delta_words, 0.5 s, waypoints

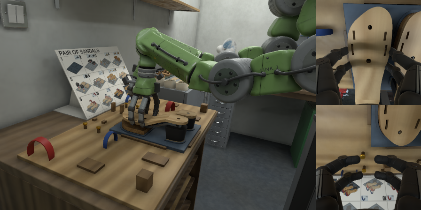R -66 284 902, -16 98 7, -41 0 -91, 25, tips 19 -22 130, 18 19 130, -18 20 129, -18 -19 129. L -28 295 696, 0 100 0, 42 1 91, 78, tips 19 48 147, 18 -46 146, -18 -43 146, -18 44 145. Base. Camera 365, 2 33 94, 100 -7 0

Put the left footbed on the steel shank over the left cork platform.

R left 22 down 22 away 28 tipaway 1 tipleft 3 open 1t500501501i500502501m500502501r500498501 L right 0 tipaway 0 close 15t500473496i500544490m500542489r500455488
